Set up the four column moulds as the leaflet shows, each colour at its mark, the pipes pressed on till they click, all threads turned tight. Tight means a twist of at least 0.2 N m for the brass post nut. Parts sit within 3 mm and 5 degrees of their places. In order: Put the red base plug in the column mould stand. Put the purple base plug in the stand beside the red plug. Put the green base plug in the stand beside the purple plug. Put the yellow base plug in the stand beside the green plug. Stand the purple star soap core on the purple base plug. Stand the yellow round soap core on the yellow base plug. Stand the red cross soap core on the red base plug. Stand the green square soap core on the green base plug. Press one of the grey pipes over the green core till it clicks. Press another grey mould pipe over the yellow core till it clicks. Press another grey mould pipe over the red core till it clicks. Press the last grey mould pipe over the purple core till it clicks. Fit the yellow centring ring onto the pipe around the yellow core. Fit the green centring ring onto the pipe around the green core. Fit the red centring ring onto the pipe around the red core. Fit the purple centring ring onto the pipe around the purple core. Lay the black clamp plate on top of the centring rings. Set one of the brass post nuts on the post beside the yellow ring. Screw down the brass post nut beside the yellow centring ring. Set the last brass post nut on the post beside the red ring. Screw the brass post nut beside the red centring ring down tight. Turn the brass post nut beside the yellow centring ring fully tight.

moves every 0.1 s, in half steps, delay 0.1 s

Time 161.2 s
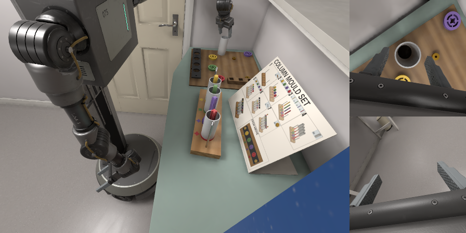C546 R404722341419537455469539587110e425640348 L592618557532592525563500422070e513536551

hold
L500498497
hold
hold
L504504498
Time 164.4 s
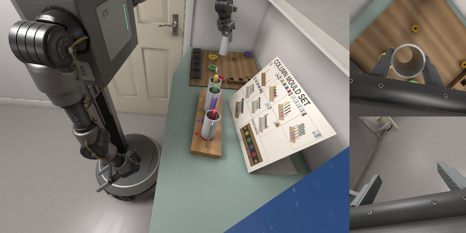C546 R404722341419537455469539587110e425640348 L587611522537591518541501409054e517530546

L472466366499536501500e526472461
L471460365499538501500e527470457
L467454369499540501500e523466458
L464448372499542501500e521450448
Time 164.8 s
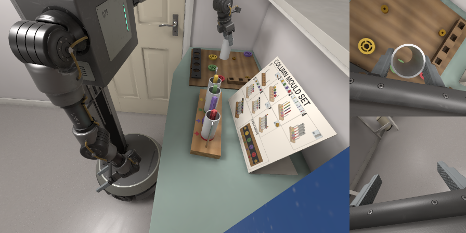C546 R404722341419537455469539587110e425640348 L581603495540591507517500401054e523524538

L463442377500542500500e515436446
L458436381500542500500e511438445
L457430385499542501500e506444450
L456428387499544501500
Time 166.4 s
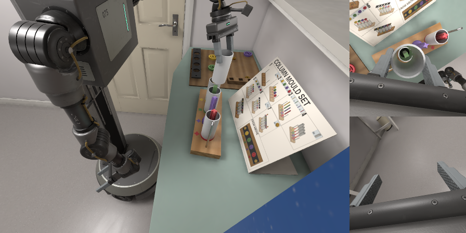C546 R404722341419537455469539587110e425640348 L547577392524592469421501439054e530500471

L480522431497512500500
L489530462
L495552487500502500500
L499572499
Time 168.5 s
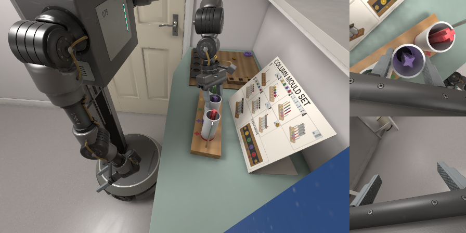C546 R404722341419537455469539587110e425640348 L543615379522591466417499445054e537527459

L499512499
L500510500
L499510501
L499510501
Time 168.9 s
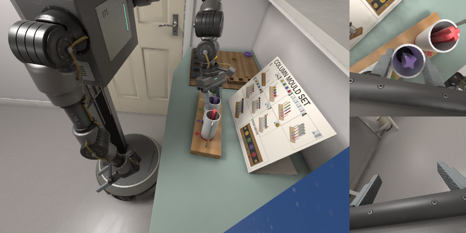C546 R404722341419537455469539587110e425640348 L543617379522591466416499445054e537529458

L500510500
L500510500
L500512500
L499514501
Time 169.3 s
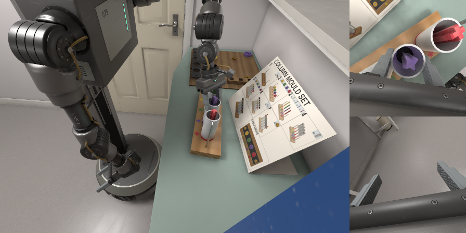C546 R404722341419537455469539587110e425640348 L543618379522591466417500445054e538530458

L500520500
L500524500
L500528500
L500532500
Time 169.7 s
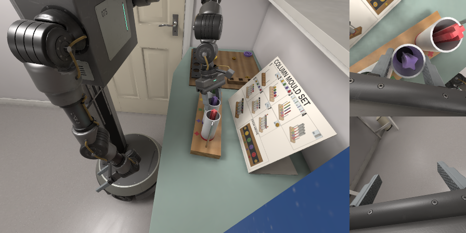C546 R404722341419537455469539587110e425640348 L543619379523591466417500445054e538530458

L501536499
L501540501
L504502498500500500500
L504502498501500501500
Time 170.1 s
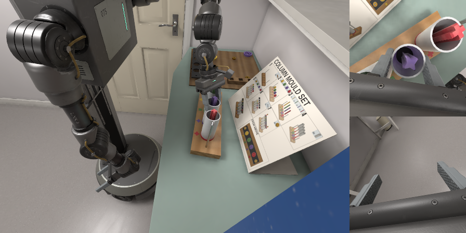C546 R403722341419537455469539587110e425640348 L543619379523591465417500445054e538531458

L504504498
hold
hold
hold
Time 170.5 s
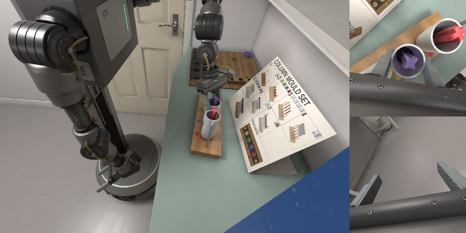C546 R404722341419537455469539587110e425640348 L543619379523591466417500445054e538531458

hold
hold
L500500500
hold
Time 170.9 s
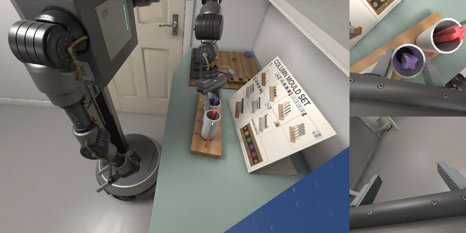C546 R404722341419537455469539587110e425640348 L543619379522591466417500445054e538530458

hold
hold
hold
hold
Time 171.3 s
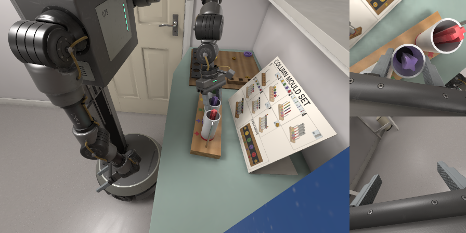C546 R404722341419537455469539587110e425640348 L543619379522591466417500445054e538530458

hold
hold
L500500500500500500510
hold
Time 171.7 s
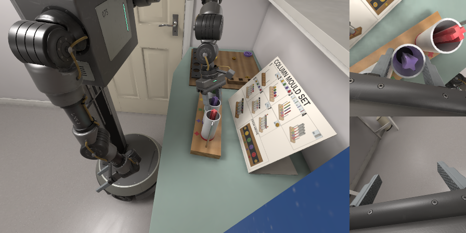C546 R404722341419537455469539587110e425640348 L543619379522591466417500445054e538530458

hold
hold
hold
hold
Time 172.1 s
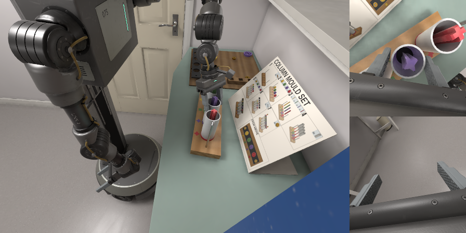C546 R404722341419537455469539587110e425640348 L543619379522591466417500445064e538530458

hold
L499486501501500501500
L499470501
L499450501501502501500
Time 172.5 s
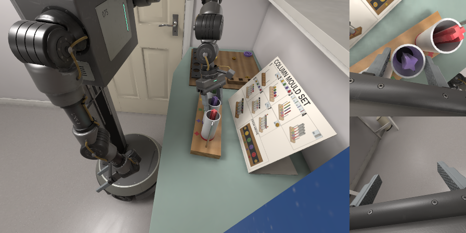C546 R404722341419537455469539587110e425640348 L543616379522592466417499445064e537528458

L499438507
L505434530501502501500
L510438559503502503500
L520452596504504504500
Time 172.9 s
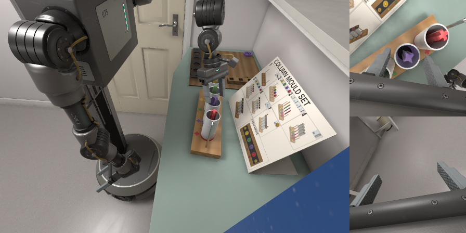C546 R404722341419537455469538587110e425640348 L544605383521592467416499446064e537519465

L525470622507506504500
L527484638507506504500e499478623
L525494639509506505504
L524502638509508505500
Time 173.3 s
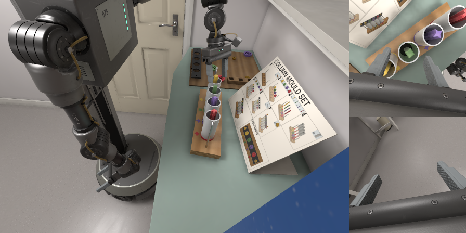C546 R404722341419537455469539587110e425640348 L549599408517594470414500449064e537515490

L525510637510508507506
L525520637511508505500
L527530638511508505500e476514598
L525542634511508505500e476520587
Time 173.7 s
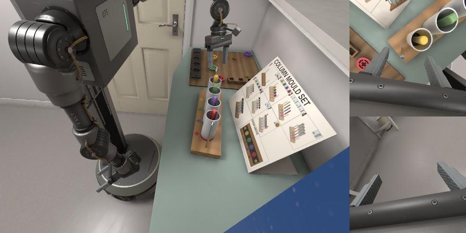C546 R404722341419537455469539587110e425640348 L554602436512596476411500454070e533517513

L525552628511508505504e477526577
L523558627511510505500
L523560627511510505500
L523556627513508504500
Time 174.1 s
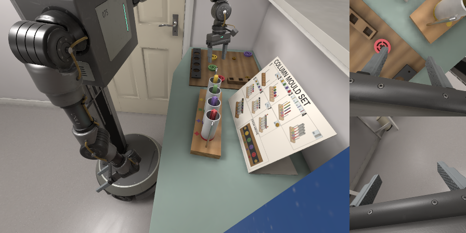C546 R404722341419537455469538587110e425640348 L559612463507598482408499460074e528524528

L525554628513508504500
L525550628511508503500e476520546
L523550629510508504500e476530546
L522546631510508504500e477536542
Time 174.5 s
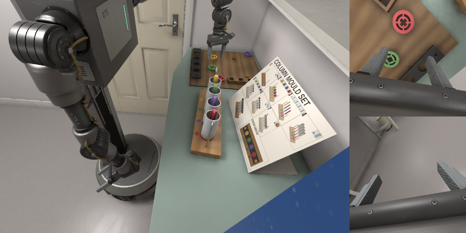C546 R404722341419537455469539587110e425640348 L564623489503599490406500465074e523529538

L522546631511508503500e478540537
L524548632510508501500e481542532
L523548629510506501500
L522546620507506501500
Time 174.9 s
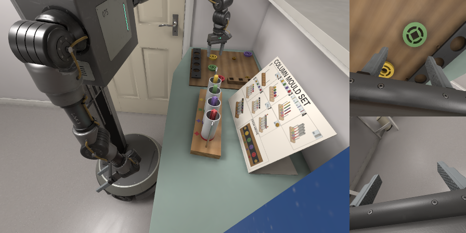C546 R404722341419537455469539587110e426639348 L569633516500600496404499471074e520538545

L521544603507504501500e497538509
L515536572
L508528544503502500500
L505512518
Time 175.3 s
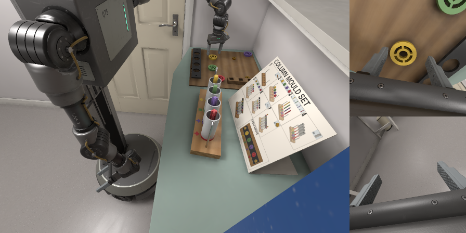C546 R404722341419537455469539587110e425640348 L572642535499600500404499473074e519544546

hold
hold
L500500497
hold
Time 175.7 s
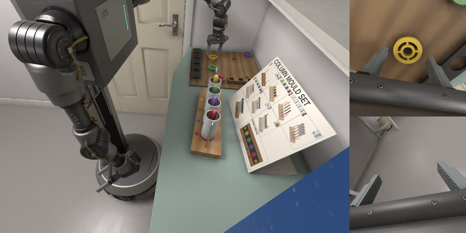C546 R404722341419537455469539587110e425640348 L572643536500600500404500474074e519544545

hold
L500500497
hold
hold
L501500499
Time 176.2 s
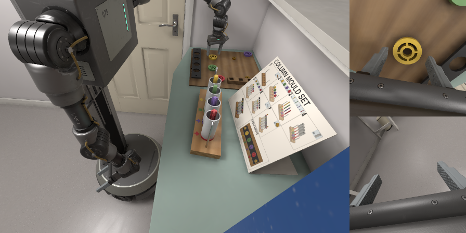C546 R404722341419537455469539587110e425640348 L572643536500600500404500474074e519544545

hold
L500502500
L500512500
L500524500501498499500
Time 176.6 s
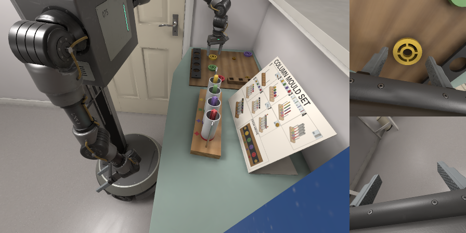C546 R404722341419537455469539587110e425640348 L573644536500600500404500473074e520545545

L501532499
L500530500
L501520501
hold
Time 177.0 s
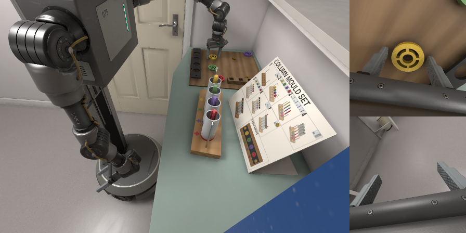C546 R404722341419537455469539587110e425640348 L573650536500600501404500473074e521548544

L500502500
hold
L499500499500500500481
hold
hold
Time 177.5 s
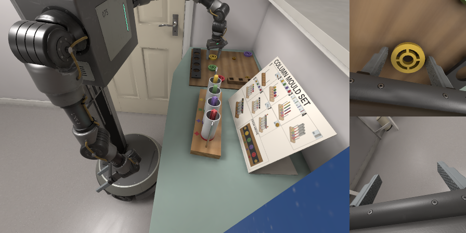C546 R404722341419537455469539587110e425640348 L573650536500600501404500473071e521548544

hold
L500498500500500500493
hold
hold
L500500500
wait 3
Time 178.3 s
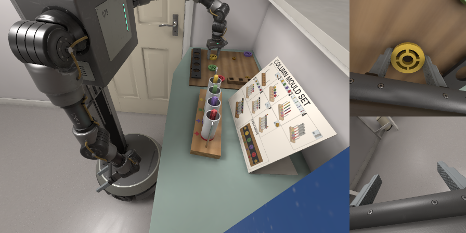C546 R404722341419537455469539587110e425640348 L573650536500600501404500473058e521548544

hold
hold
L500498500
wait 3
L500486500
L498468496
L495442479
L490422455
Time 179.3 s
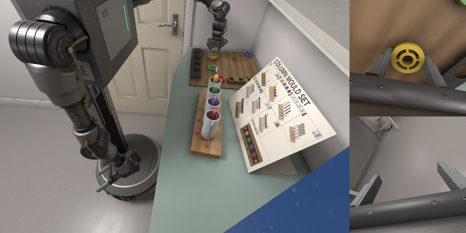C546 R404722341419537455469539587110e425640348 L573645535500600501404500473058e519545545

L484412427
L480414404500498500500
L477424390
L477432385e522454465
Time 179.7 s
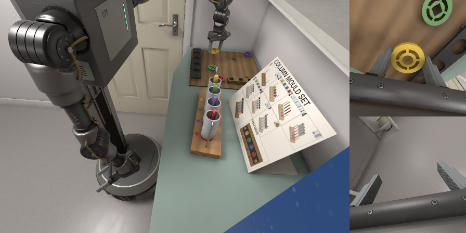C546 R404722341419537455469539587110e425640348 L569628520501600501404501472058e519536545

L477436379e528444453
L478438378499498501500e531444444
L478442378e533440430
L479446376e532446426
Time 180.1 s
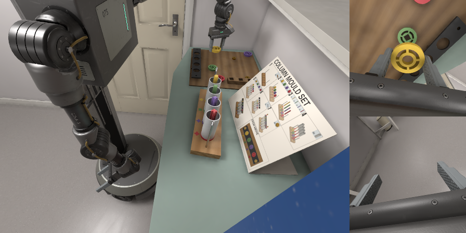C546 R404722341419537455469539587110e425640348 L565615495501600501404501471058e525524534

L481446375e532452420
L481450375499498501500e527448413
L482452373e524446402
L482456373
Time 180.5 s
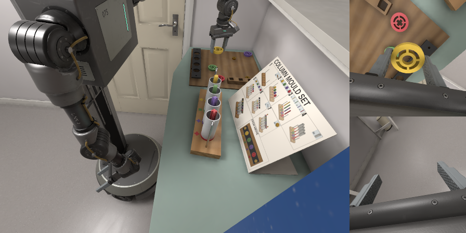C546 R404722341419537455469539587110e425640348 L560604467500600500405500470058e531513516

L479460370500498500500
L478468369
L475482369
L472494372
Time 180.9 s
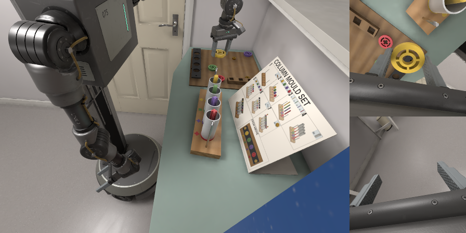C546 R404722341419537455469539587110e425640348 L557597443500600501405501469058e535509494

L471510382
L473520397
L480526431
L489524462
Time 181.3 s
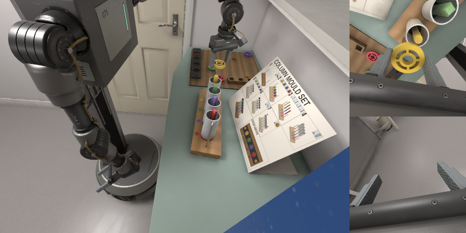C546 R404722341419537455469539587110e425640348 L551600421500600501405500469058e536512476

L495516487e500502486
Le498496496
L500500500500498500500
hold
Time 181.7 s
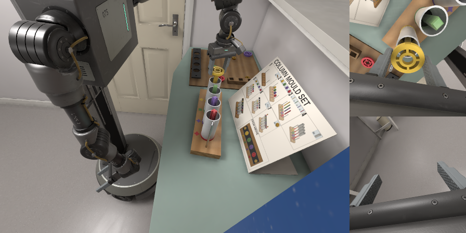C546 R404722341419537455469539587110e425640348 L550602418500600500405500469058e536513474

L500500500500500500500
hold
L500504500
L501508499
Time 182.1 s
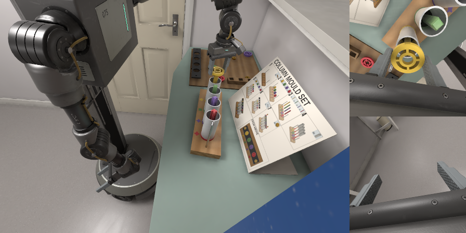C546 R404722341419537455469539587110e425640348 L550603417500600500405500469058e536513474

L501510499
L501510499
L501512499
L500512500
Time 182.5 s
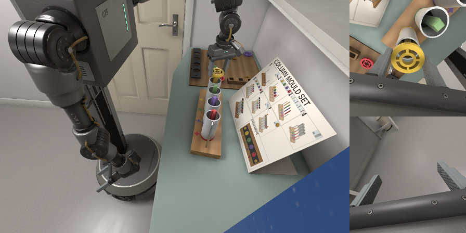C546 R404722341419537455469539587110e425640348 L550605417500600500405500469058e537514473

L500512500
L500512500
L500512500
L500512500
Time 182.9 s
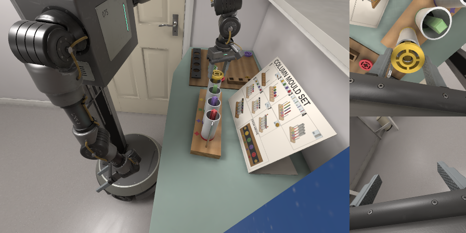C546 R404722341419537455469539587110e425640348 L550607417500600500405500469058e537516473

L499512501
L499510501
L500510500
L500512500
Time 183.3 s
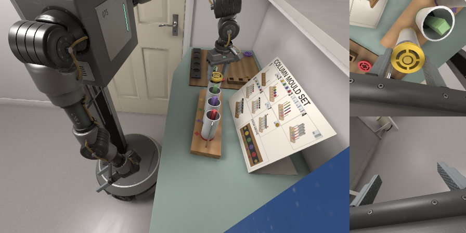C546 R404722341419537455469539587110e425640348 L550610417500600500405500469058e538518473

L500512500
L500512500
L500512500
L500512500
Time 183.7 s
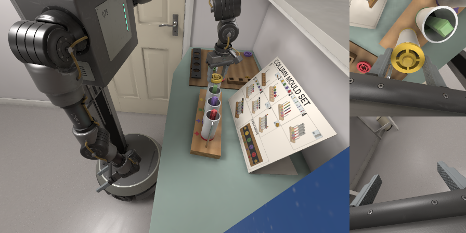C546 R404722341419537455469539587110e425640348 L550612417500600500405500469058e538520472

L500508500
L500504500
L500502500
hold
hold
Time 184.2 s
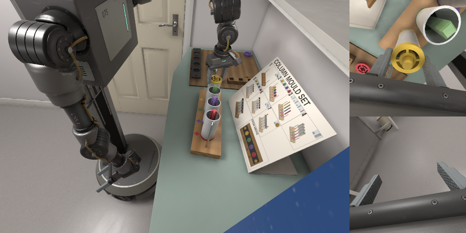C546 R404722341419537455469539587110e425640348 L550614417500600500405500469058e538520472

L500502500500500500510
L500502500500500500509
hold
hold
hold
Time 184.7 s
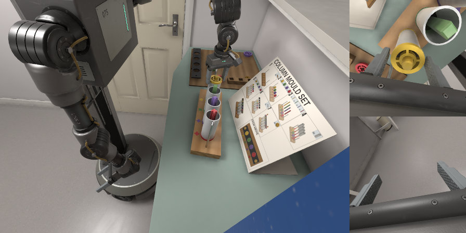C546 R404722341419537455469539587110e425640348 L550614417500600500405500469067e538521472

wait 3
L500484500
L499470501497500500500
L500460508
L502460524500502500500
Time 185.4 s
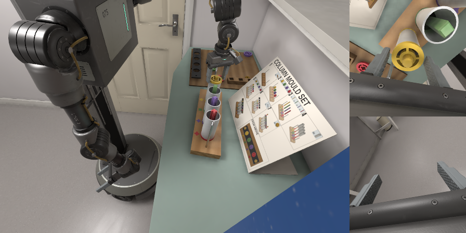C546 R404722341419537455469539587110e425640348 L550610417500600499405500469067e538517474

L507466554
L514478587500502500503
L519494617
L521504632500502500505
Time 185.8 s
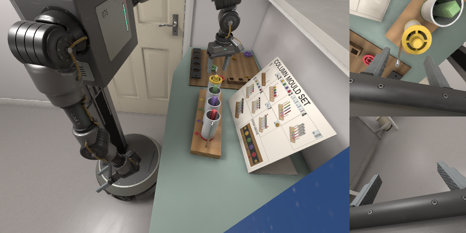C546 R404722341419537455469538587110e425640348 L552604430500600500405500470069e537514489

L524522632e488510609
L525540625500504500500e486522602
L527558617e487534590
L527570614501504501503
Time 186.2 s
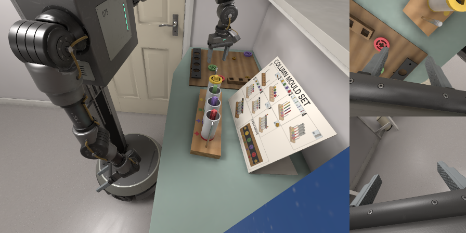C546 R404722341419537455469539587110e425640348 L557610456500600499404500472072e534518511

L529576610
L527578611500502500500
L524576611500502500500
L521572608501504499500e478558564
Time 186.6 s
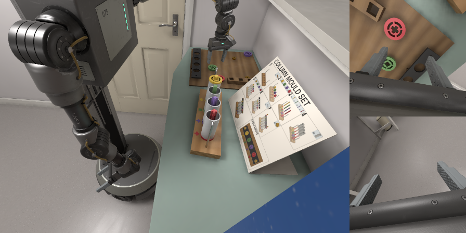C546 R404722341419537455469539587110e425640348 L563625479500600499404499474075e531529525

L517570599e479556554
L514566587
L510552559
L505536532500500500500
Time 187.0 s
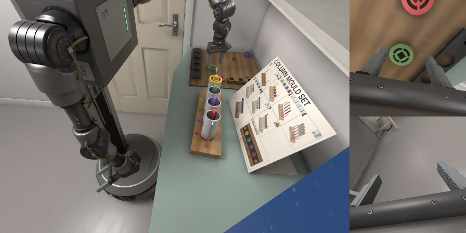C546 R404722341419537455469539587110e425640348 L566640499500600500403500475075e528539534

L502518510
hold
hold
hold
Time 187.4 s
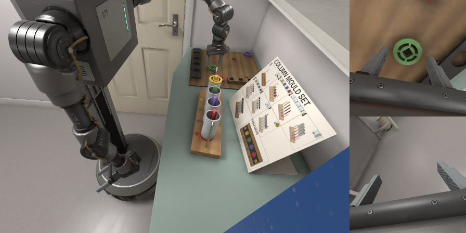C546 R404722341419537455469539587110e425640348 L567643501500600500403500475075e527540534

L501512499e500516503
L501524499e502530504
L500532500
L500528500
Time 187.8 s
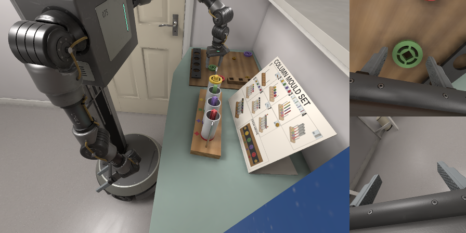C546 R404722341419537455469539587110e425640348 L567647501500600500403500475075e528544534

L499520499
hold
hold
L500500500501500499479
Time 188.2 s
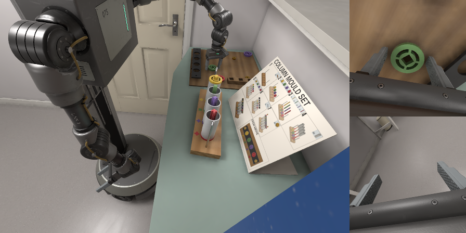C546 R404722341419537455469539587110e425640348 L567650501500600500403500475075e528546534

hold
hold
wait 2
L500500500499500499496
hold
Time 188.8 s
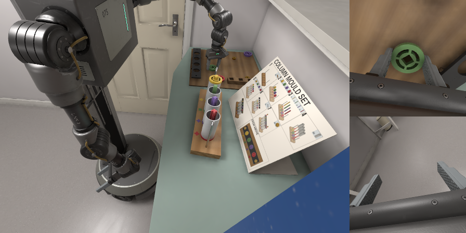C546 R404722341419537455469539587110e425640348 L567650501500600500403500475057e528546534

hold
L500486500
L500466497
L498432487500498500500
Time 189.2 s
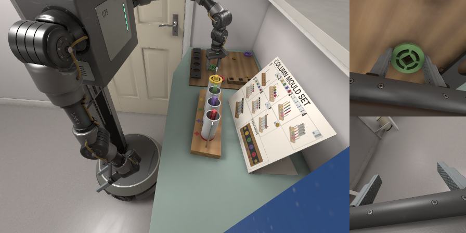C546 R404722341419537455469539587110e425640348 L567648501501600500403501475057e527544535

L492408476501496501500
L486394451501494501500
L481394427500492503500
L477406404499490501500
